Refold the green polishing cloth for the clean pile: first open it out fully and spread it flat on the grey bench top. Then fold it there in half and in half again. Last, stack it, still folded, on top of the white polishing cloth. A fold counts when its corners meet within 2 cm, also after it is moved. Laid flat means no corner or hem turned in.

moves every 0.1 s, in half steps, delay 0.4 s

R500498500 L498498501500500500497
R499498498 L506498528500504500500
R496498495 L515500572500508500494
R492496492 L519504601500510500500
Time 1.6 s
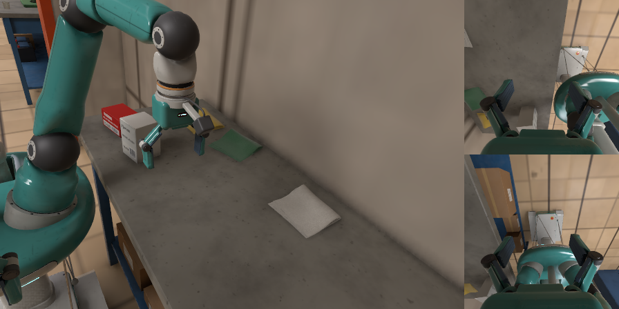C533 R439582290500600500418500443096e374542314 L483581371500600500418500443096e429524418

R489496485 L519506607500512500495
R487498475 L522510604502512499500
R484498470 L521514602502512499496
R481498467 L522516604502512499500
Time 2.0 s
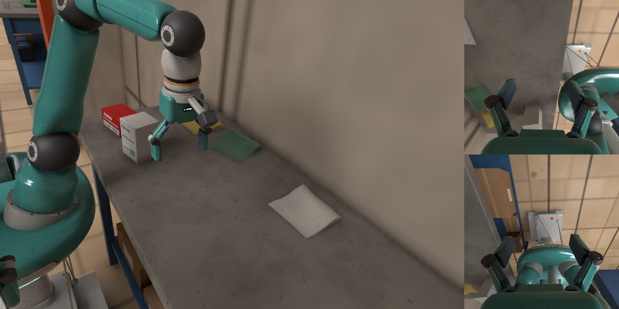C533 R439582289500600500418500443096e373542314 L485581378500600500416500445090e427524420

R477496464 L520518605501512497497
R474496461 L522520604501512497500
R473498459 L521524602502512499496
R473498459 L521526602502512499500
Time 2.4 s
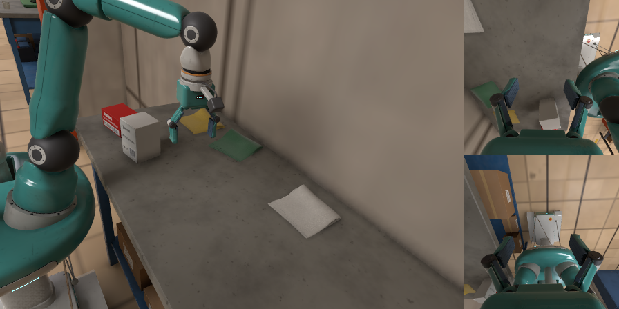C533 R435582284500600500418500443096e372542311 L490584403500600500411500454082e420522421

R472498462 L523530601502510499497
R470498463 L523534599502510499500
R471498465 L521540600502512499497
R475496468 L519544597502512499500
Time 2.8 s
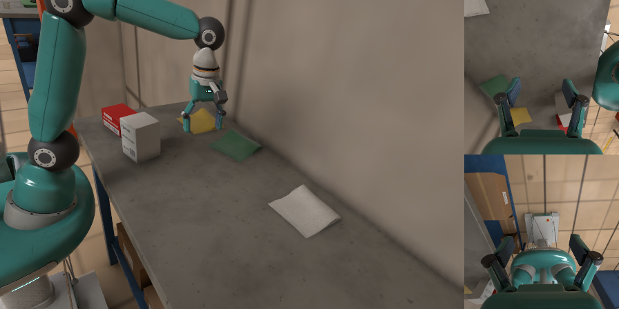C533 R430582275500600500418500443096e369542307 L494589426500600499408500462075e422522418

R475496469 L520548594502510499497
R478498475 L521552591502510499500
R480498480 L521556591502510499497
R485498487 L520560590502510499500
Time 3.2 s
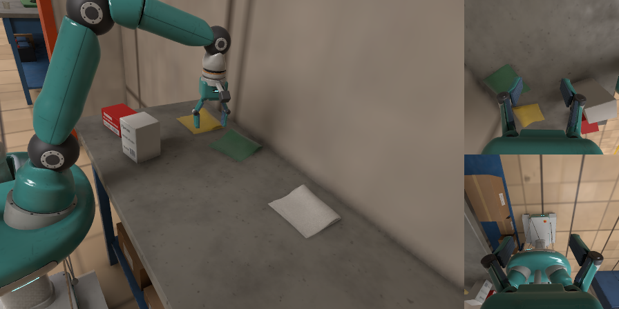C533 R424582267500600500418500443096e365542304 L498597447501600499405500470070e432525419

R489496490 L519562586502510499497
L518564584502510499500
L519566581502510499500
R500498500 L514550560
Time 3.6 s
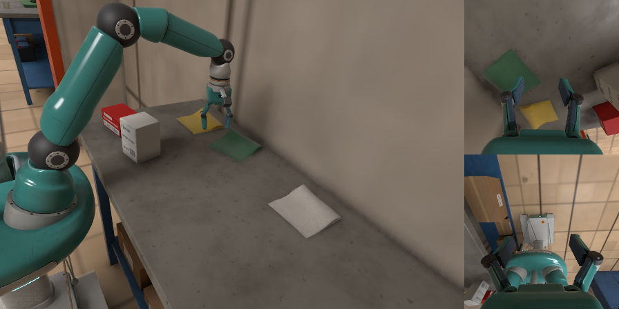C533 R419582261500600500418500443096e363542301 L502609467501600499403500477064e443532427

L506524528
hold
hold
hold
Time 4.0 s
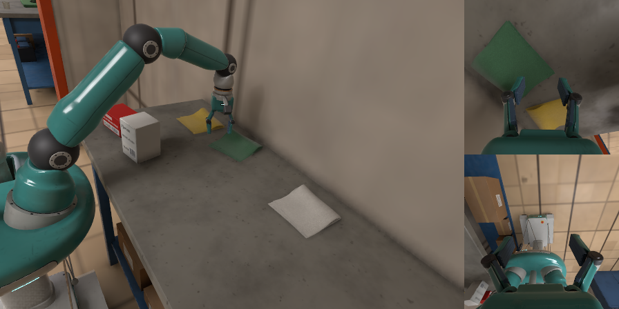C533 R418582260500600500418500443096e362542300 L506623485501600499401500484061e452543439

hold
hold
R499496503 L500496500
hold
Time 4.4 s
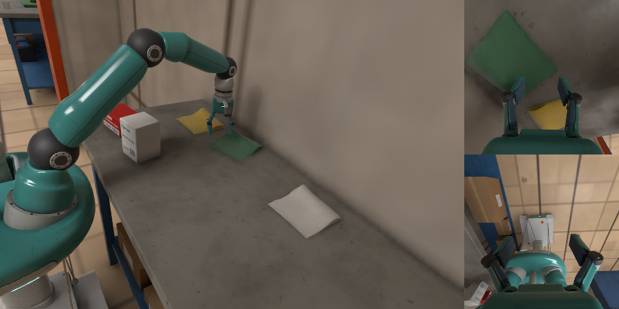C533 R418582260500600500418500443096e362543300 L506625486501600500401501484061e454546441

hold
R500496500
hold
L500502500
L498518501500502500500
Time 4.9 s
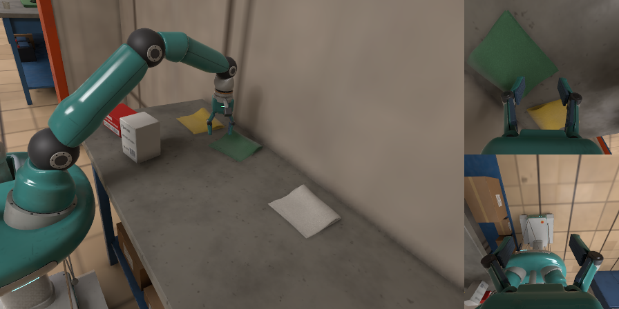C533 R418582260500600500418500443096e362542301 L506625486501600500401501484061e454546441

L497534503
L497540503
L499538503
L498528501
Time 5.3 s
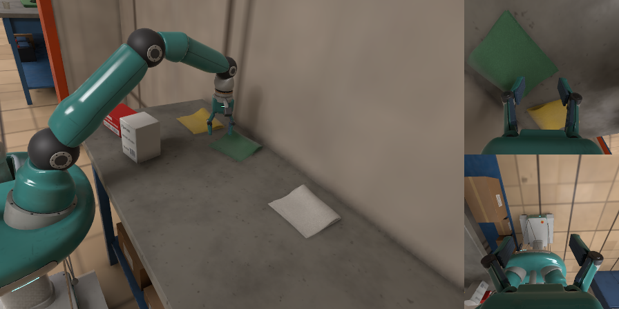C533 R419581260500600500418500443096e362542301 L506625486501600500401501484061e454546441

L498518501
L501512502
L501508502
L500504500
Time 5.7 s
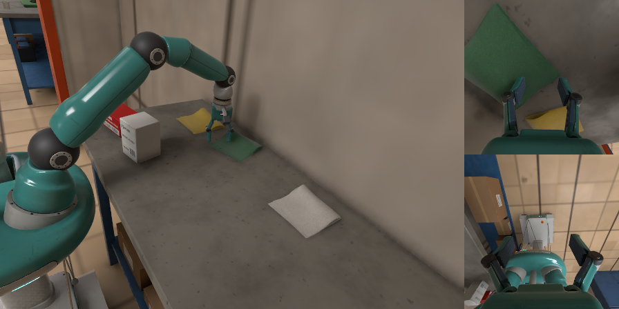C533 R419581260500600500418500443096e362542301 L506633487501600500401501485061e455548442

hold
L498504501
hold
hold
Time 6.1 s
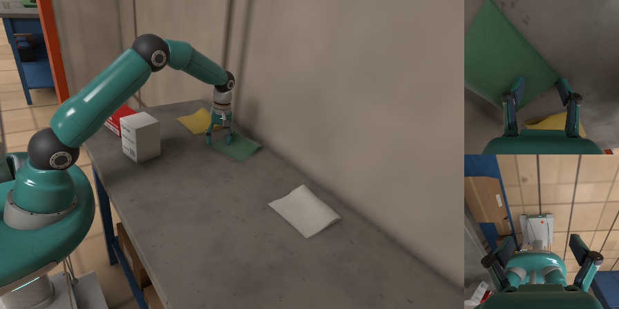C533 R418581260500600500418500443096e362542301 L506636487501600500401501485061e456549443

L498500501498500501497
L498496501499500503496
L498498501501500502509
L500500500500500500496
L502500499
L504498500500500500490
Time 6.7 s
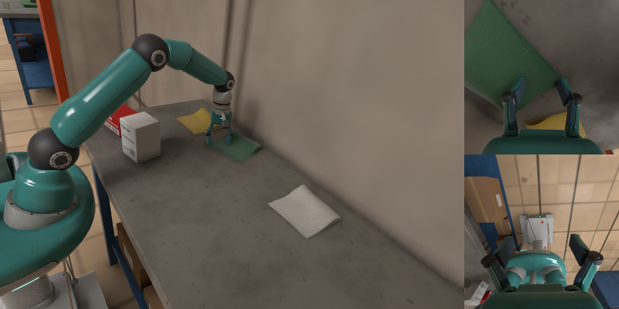C533 R418581260500600500418500443096e362542301 L506636487502600500401502485062e456549443

L507496501500500500490
L507498501499500503490
L510498502500500500490
L510498502500500500490
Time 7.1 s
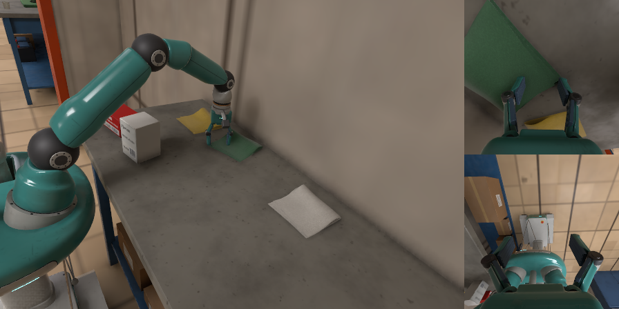C533 R418581260500600500418500443096e362542301 L506636487502600500401502485060e456549443

L510498502500500500490
L512498501500500500490
L512500501499500498490
L512500503501500497490
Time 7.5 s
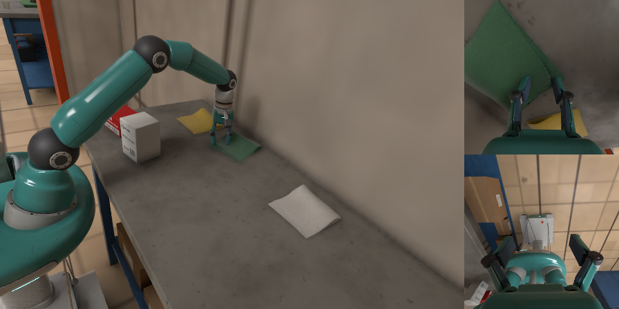C533 R418581260500600500418500443096e362542301 L508635487502600500401502485041e457550443

L512500503502500495490
L512500501501500493491
L507500501499500494494
L503500501500500496500
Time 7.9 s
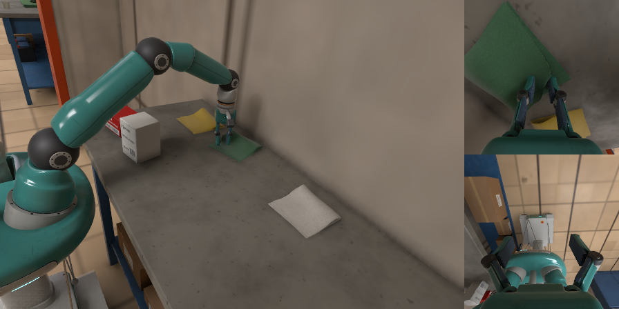C533 R418581260500600500418500443096e362542301 L510635487502600500401502485022e458552444

L501500502501500497495
hold
hold
hold
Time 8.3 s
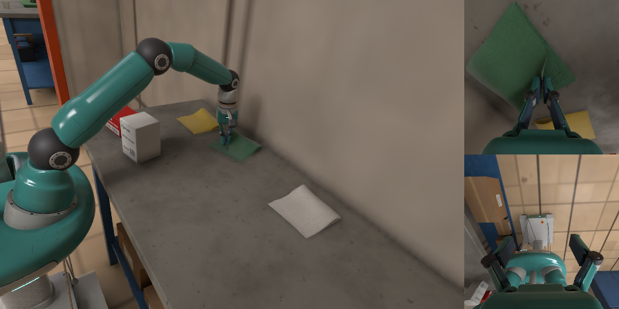C533 R418581260500600500418500443096e362542301 L513635488506600501401507485004e458552444

L500498500
L500490500
L500476500
L500452500499500507500
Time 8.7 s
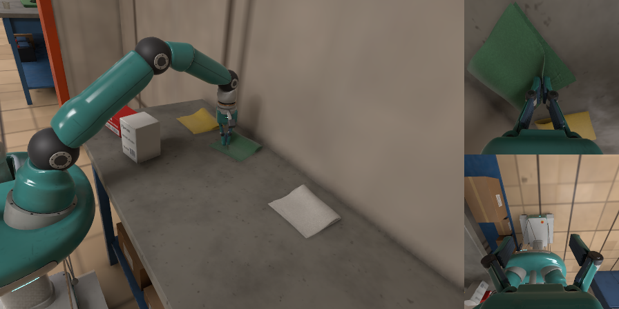C533 R418581260500600500418500443096e362542301 L513635488508600501401508485003e457551443

L501430497498500514500
L502414490497500512500
L500404485
L497396477
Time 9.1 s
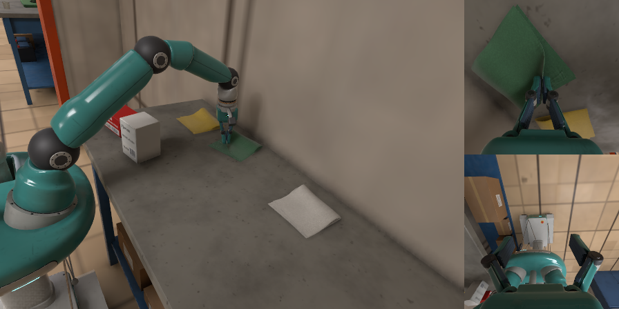C533 R419581260500600500418500443096e362542301 L513633488508600501401508485003e457550443

L496398471
L497402469
L498404466
L497404460500498500500
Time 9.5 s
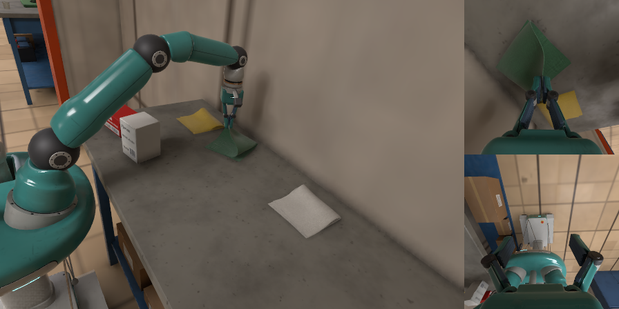C533 R419581260500600500418500443096e362542301 L513613485500600500401500485003e457549441

L495406454500496500500
L494412448500494500500
L494416443500492500500
L495418439501490497500
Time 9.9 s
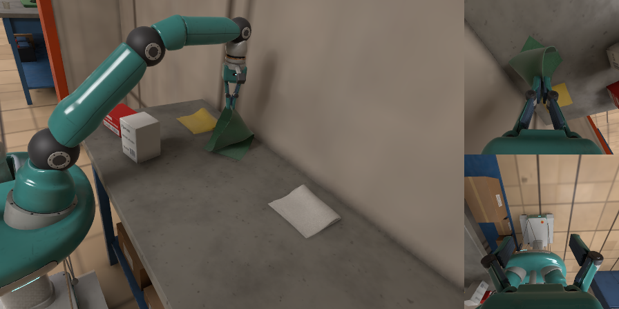C533 R419581260500600500418500443096e362542301 L513591478501600500401501485003e455544437

L495420434503488492500
L492426429501488493500
L493430424498488496500
L493438420499488494500
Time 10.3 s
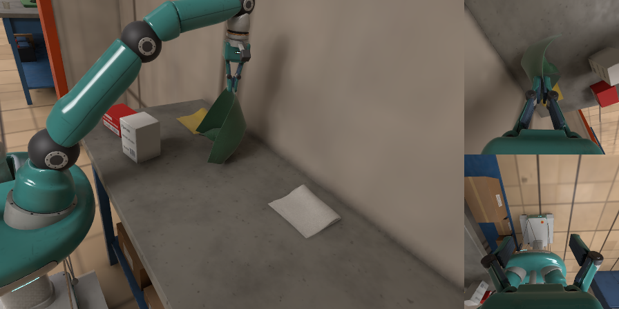C533 R419581260500600500418500443096e362542301 L512572466501600501402501480003e453541432

L493446416500488491500
L489450411501488487500
L490454408498488486500
L491458406496488486500
